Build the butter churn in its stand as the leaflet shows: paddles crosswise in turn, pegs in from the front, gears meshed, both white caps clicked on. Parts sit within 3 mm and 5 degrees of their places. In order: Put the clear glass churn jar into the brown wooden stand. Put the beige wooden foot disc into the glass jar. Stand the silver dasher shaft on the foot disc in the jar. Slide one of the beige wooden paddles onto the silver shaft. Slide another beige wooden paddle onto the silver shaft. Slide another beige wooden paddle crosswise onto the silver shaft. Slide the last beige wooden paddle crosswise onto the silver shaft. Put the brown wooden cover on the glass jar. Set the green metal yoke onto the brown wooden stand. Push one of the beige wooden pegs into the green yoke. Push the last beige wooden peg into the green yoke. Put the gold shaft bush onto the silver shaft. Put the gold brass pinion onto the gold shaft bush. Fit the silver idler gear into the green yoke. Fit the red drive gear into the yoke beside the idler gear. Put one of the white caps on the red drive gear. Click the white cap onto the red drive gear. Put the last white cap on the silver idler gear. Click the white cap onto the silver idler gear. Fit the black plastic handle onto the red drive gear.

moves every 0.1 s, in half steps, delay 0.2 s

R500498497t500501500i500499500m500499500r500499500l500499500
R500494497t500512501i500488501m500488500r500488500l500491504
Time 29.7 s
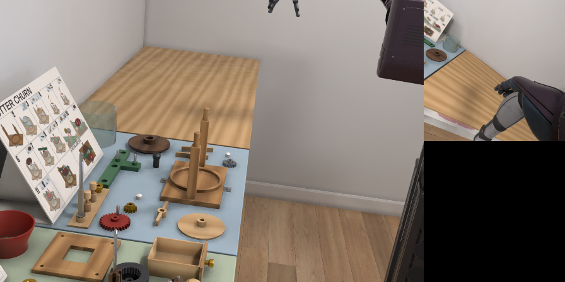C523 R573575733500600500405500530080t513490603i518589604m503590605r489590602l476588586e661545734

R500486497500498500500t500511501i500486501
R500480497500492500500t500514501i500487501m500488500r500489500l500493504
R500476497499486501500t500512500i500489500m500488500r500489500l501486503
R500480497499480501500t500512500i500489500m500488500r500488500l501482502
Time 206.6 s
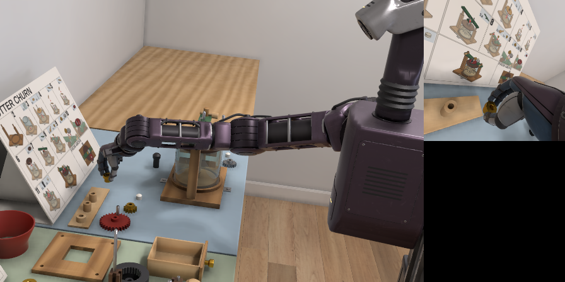C523 R449668571493599510437488577018t513522604i520553605m505554605r492533550l483533545e535626556

hold
hold
R503490497r499501499l500501499e500488506
R503476497e500474506
R501460499e500462503
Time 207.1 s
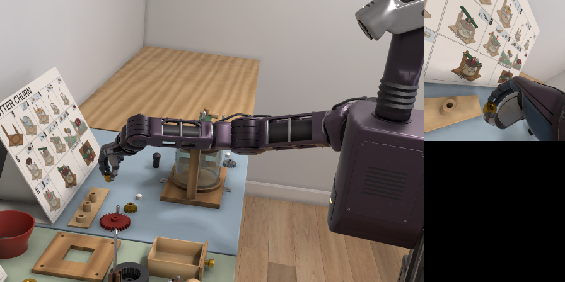C523 R449667571493599509437488577018t513522604i520553605m505554605r492534548l482534543e535625556

R500450497e500456500
R500446497e499454501
R501454496e500460500
R503460497e500462500
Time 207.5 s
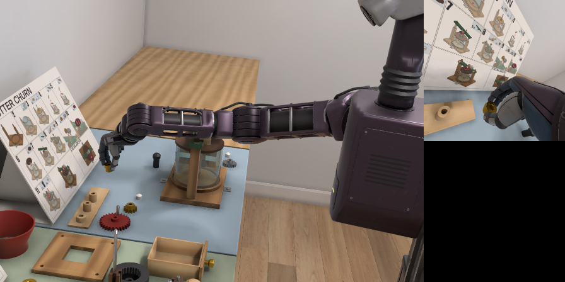C523 R449658572493599509437488577018t513522604i520553605m505554605r491535548l482535543e535616557

R503460497r500501499l500501500e500460500
R501458499e500460500
R501458499e500460500
R501462496e500462500
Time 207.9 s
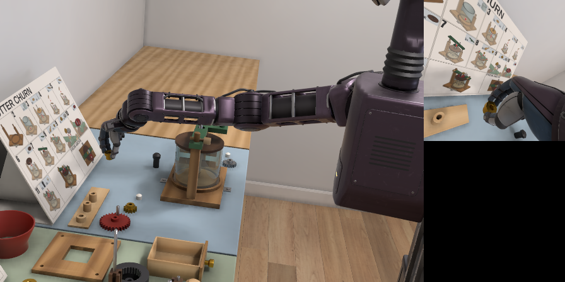C523 R449649572493599509437488577018t513522604i520553605m505554605r492536547l482535543e535608557

R501462496e500462500
R501462499e500464500
R501462499e501464499
R503472497e501466496
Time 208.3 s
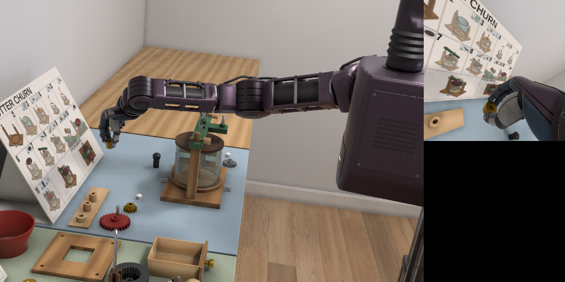C523 R449642572493599509437488577018t513522604i520553605m505554605r492536547l482535543e535600557

R501486496
hold
hold
hold
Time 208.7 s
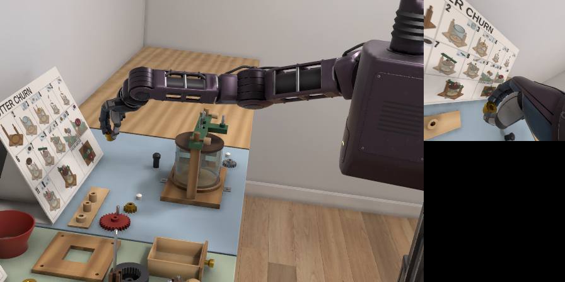C523 R449639571493599509437488577018t513522604i520553605m505554605r492536547l482535543e535596556

hold
Rt500515496i498491497m500493498
R508494500500498500500
R520488503500492500500t500513497i499493498m501494499
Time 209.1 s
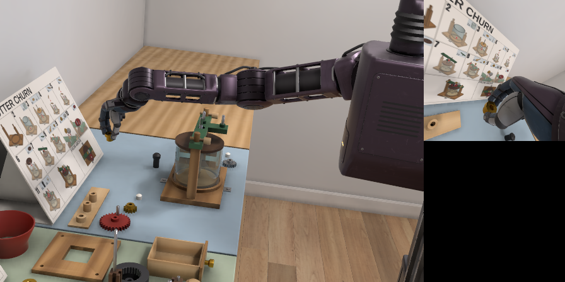C523 R449638571493599509437488577018t512522604i520553605m505554605r492536547l482535543e535596556

R538480510500486500500t500511497i499494498m501495498r500501500
R561470519499478501500t501511497
R579460524500472500500t502513497m500494498
R592454525500466500500t502515496i499493498m499493497
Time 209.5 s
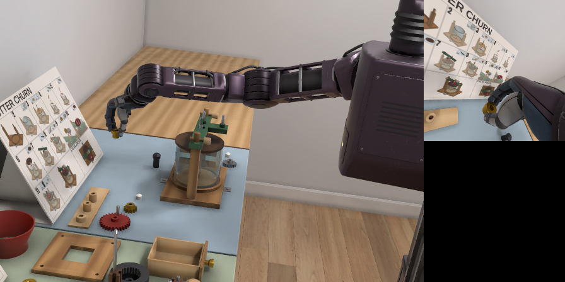C523 R456635574491599508430488570019t511522604i520553605m506554606r492536547l482535543e544597565

R599452527500464500500t502516496e609472583
R597454528499464499500i499492498m499492497
R597460531499464499500
R600466534499462499500
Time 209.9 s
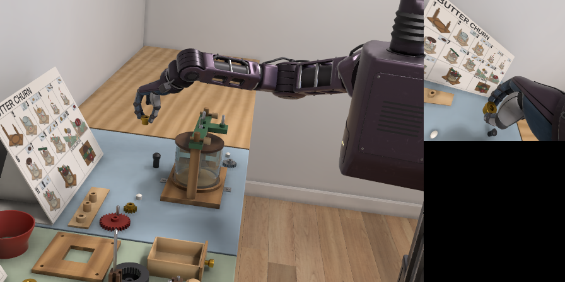C523 R475625580489599507415487551018t511522604i520553605m505554606r492536547l482536543e565593582

R600474536500462500500
R599484538500464500500
R587496535499466499500
R572504528499472499500
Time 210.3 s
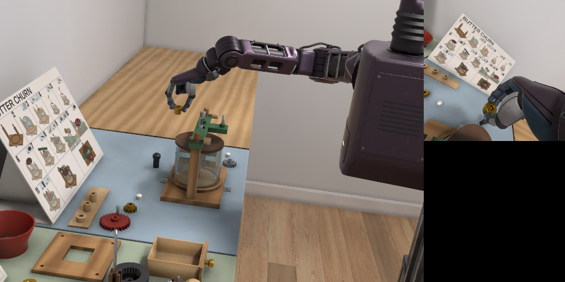C523 R495620588488599504405487527018t511522604i520553605m505554606r492536547l482536543e590582591

R546510519500480500500t503516495
R525512509500490500500t503514497i499493498m500494498
R511510503499496499500
Rt502511497i499494498m500495498
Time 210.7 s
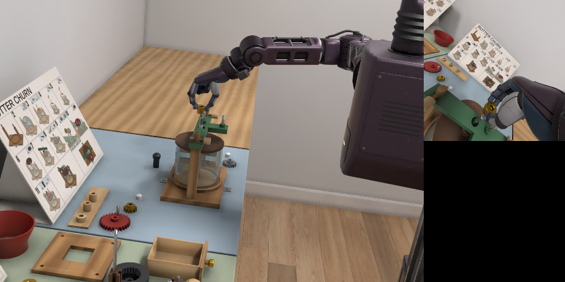C523 R506622592487599502402487512018t512522604i520553605m505554606r492536547l482536543e601575592

hold
hold
Rt501512497
hold
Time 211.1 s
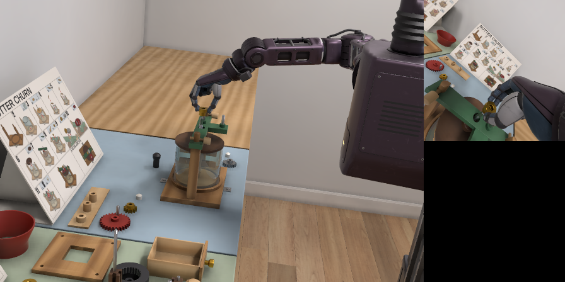C523 R507623593488599501401488512019t513522604i520553605m505554606r492536547l482536543e602575592

hold
hold
hold
R499500496
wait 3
R499500499501500499500
R499502499501500496500
R499502499503500492500
R497504500503500492500
R497506500501500493500
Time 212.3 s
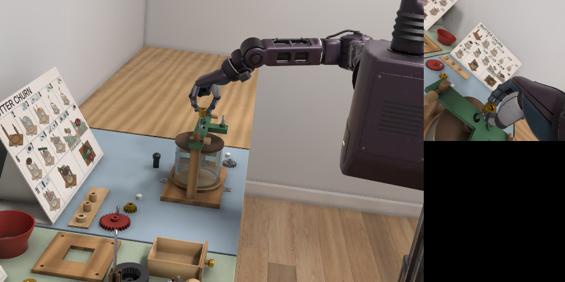C523 R507624593490599502401490512019t513522604i520553605m505554606r492536547l482536543e600576592

R499508499
R500508497501500499500
R501510499
R503510497
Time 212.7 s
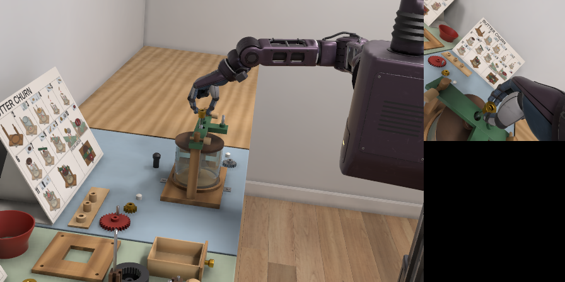C523 R506625593494600503401494511019t513522604i520553605m505554606r492536547l482536543e598577592

R501508496
R501508496
R500508497
R501508499
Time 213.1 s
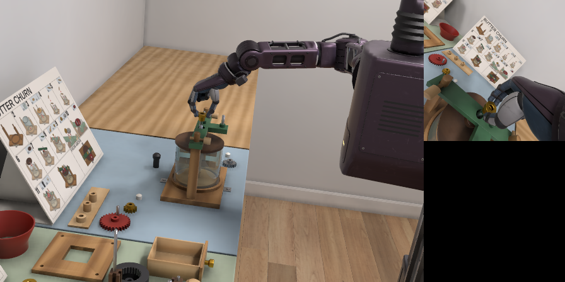C523 R507627593494600503401494511019t513522604i520553605m505554606r492536547l482536543e599578592

R503508497
R503508497
R501508496t500512497
R500510497
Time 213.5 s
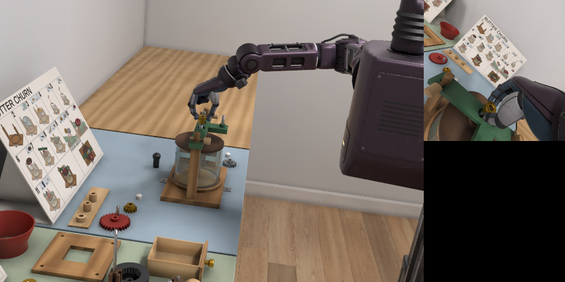C523 R507629593494600503401494511019t513522604i520553605m505554606r492536547l482536543e599578592

R500510497
R500510497
R500510497
R500510497
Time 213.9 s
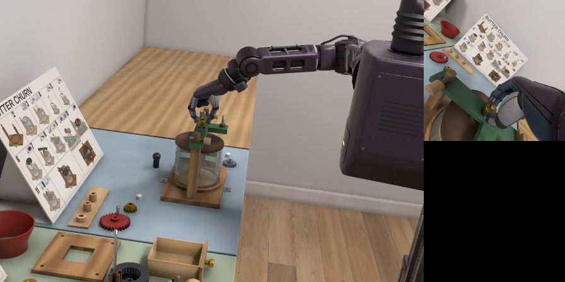C523 R507631593494600503401494512019t512522604i520553605m505554606r492536547l482536543e599579591

R500510497
R500508497
hold
hold
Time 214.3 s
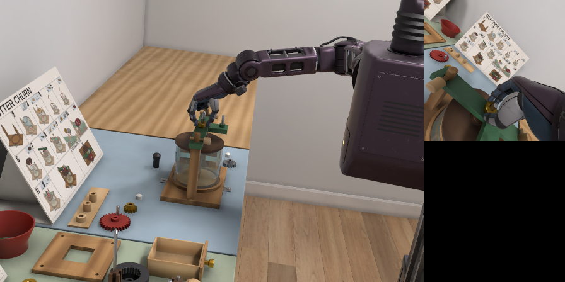C523 R507634593494600503401494512019t512522604i520553605m505554606r492536547l482536543e598580591

hold
Rt501506499i499497499m500498499
Rt500501500i500499500m500499500
Rt500498500i500502500m500502500
Rt500496500i500504500m500504500
Rt500493500i500509500m500509500r500500501l500500501
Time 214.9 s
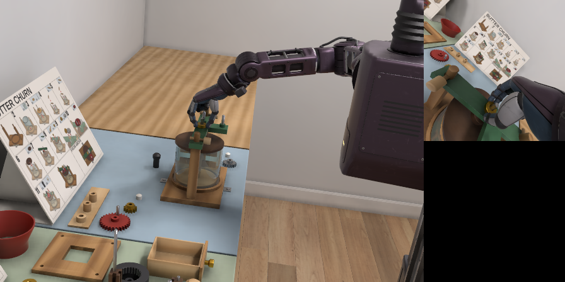C523 R507634593494600503401494512021t512521605i520554606m505554606r492536547l482536543e598580591

Rm500508500r500498505l500498504
Rt501498500m500505500r500499503l500499503
Rr500498505l501498504
Rm500499500r500499504l500500502
